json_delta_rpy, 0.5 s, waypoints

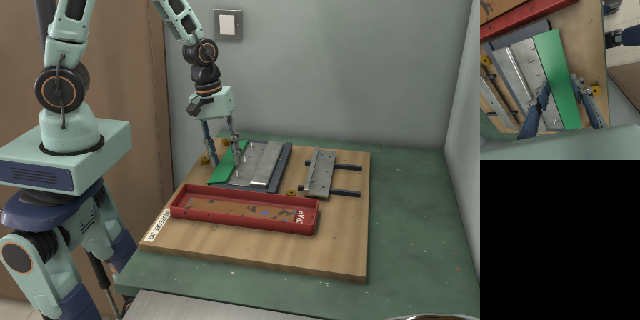R 363 161 60, 21 2 -98, -98 -3 -21, 47. Base. Camera 715 -981 644, -24 86 -44, 96 26 0

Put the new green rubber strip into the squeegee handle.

{"arm": {"position": {"x": -0.2, "y": 0.0, "z": -1.0}, "grip": 0.45}, "base": {"forward": -0.2, "left": -0.1, "turn_left": 0.0}}
